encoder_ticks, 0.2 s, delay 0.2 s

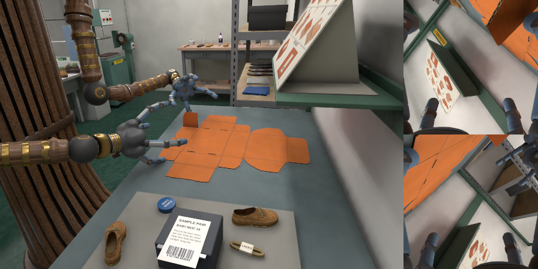R joints 97 44 -137 112 120 -17 -96, 516 -38 113, 49 85 -19, 9 17 98, 189, tips 0 -104 179, 104 0 179, 0 105 179, -104 0 179. L joints -76 18 130 107 67 -107 -88, 555 274 139, 64 -74 -19, -12 14 -98, 190, tips 0 106 178, 104 0 179, 0 -104 179, -105 0 179. Torso joints 472. Base. Camera 856 -794 500, -22 87 -44, 97 23 -4
3156,2550,485,3323,3418,1857,961,189,0,-104,179,104,0,179,0,105,179,-104,0,179,1188,2252,3528,3265,2807,831,1043,190,0,106,178,104,0,179,0,-104,179,-105,0,179,472,0,0,2048

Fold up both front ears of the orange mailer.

3149,2549,484,3328,3415,1865,970,195,0,-112,176,105,0,179,0,105,179,-105,0,179,1183,2276,3548,3237,2780,837,993,190,0,105,179,105,0,179,0,-105,179,-105,0,179,472,0,0,2048
